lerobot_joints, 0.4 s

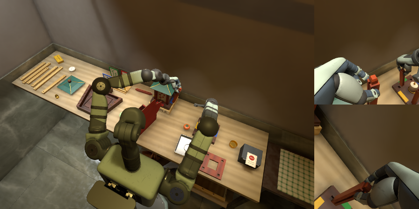R joints 131 3 6 76 4 -17 -8, 671 -188 194, 1 -1 -100, 100 8 1, 6, tips 12 26 105, 13 53 106, 5 37 60, -8 34 53. L joints 136 22 62 85 37 -19 2, 586 1 371, -5 -59 -81, -100 3 4, 8, tips 12 -23 105, 13 -51 105, 5 -37 60, -8 -34 52. Torso joints 729. Base. Camera -165 -197 1204, 56 25 -79, 45 -89 3
{"right_j1.pos": 131.2, "right_j2.pos": 3.0, "right_j3.pos": 6.3, "right_j4.pos": 76.0, "right_j5.pos": 4.5, "right_j6.pos": -17.5, "right_j7.pos": -7.8, "right_grip.pos": 8, "right_thumb_x.pos": 12.4, "right_thumb_y.pos": 26.0, "right_thumb_z.pos": 105.0, "right_index_x.pos": 12.7, "right_index_y.pos": 53.1, "right_index_z.pos": 105.6, "right_middle_x.pos": 5.4, "right_middle_y.pos": 36.8, "right_middle_z.pos": 59.6, "right_ring_x.pos": -8.3, "right_ring_y.pos": 34.0, "right_ring_z.pos": 52.6, "left_j1.pos": 135.6, "left_j2.pos": 22.5, "left_j3.pos": 61.5, "left_j4.pos": 84.8, "left_j5.pos": 36.6, "left_j6.pos": -19.5, "left_j7.pos": 1.5, "left_grip.pos": 10, "left_thumb_x.pos": 12.4, "left_thumb_y.pos": -23.4, "left_thumb_z.pos": 104.6, "left_index_x.pos": 13.4, "left_index_y.pos": -50.5, "left_index_z.pos": 105.2, "left_middle_x.pos": 5.3, "left_middle_y.pos": -37.0, "left_middle_z.pos": 59.5, "left_ring_x.pos": -8.5, "left_ring_y.pos": -33.8, "left_ring_z.pos": 52.5, "t1.pos": 728.9, "forward.pos": 0.0, "left.pos": 0.0, "turn_left.pos": 0.0}

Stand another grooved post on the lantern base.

{"right_j1.pos": 129.1, "right_j2.pos": 2.4, "right_j3.pos": 6.2, "right_j4.pos": 72.1, "right_j5.pos": 6.7, "right_j6.pos": -19.3, "right_j7.pos": -5.2, "right_grip.pos": 0, "right_thumb_x.pos": 12.6, "right_thumb_y.pos": 30.0, "right_thumb_z.pos": 105.0, "right_index_x.pos": 12.9, "right_index_y.pos": 49.9, "right_index_z.pos": 105.6, "right_middle_x.pos": 5.3, "right_middle_y.pos": 36.6, "right_middle_z.pos": 60.0, "right_ring_x.pos": -8.4, "right_ring_y.pos": 34.0, "right_ring_z.pos": 53.3, "left_j1.pos": 135.7, "left_j2.pos": 22.5, "left_j3.pos": 61.6, "left_j4.pos": 84.9, "left_j5.pos": 36.6, "left_j6.pos": -19.5, "left_j7.pos": 1.5, "left_grip.pos": 0, "left_thumb_x.pos": 12.6, "left_thumb_y.pos": -26.9, "left_thumb_z.pos": 103.8, "left_index_x.pos": 13.8, "left_index_y.pos": -47.5, "left_index_z.pos": 104.4, "left_middle_x.pos": 5.2, "left_middle_y.pos": -36.8, "left_middle_z.pos": 60.1, "left_ring_x.pos": -8.5, "left_ring_y.pos": -33.8, "left_ring_z.pos": 52.4, "t1.pos": 728.9, "forward.pos": 0.0, "left.pos": 0.0, "turn_left.pos": 0.0}
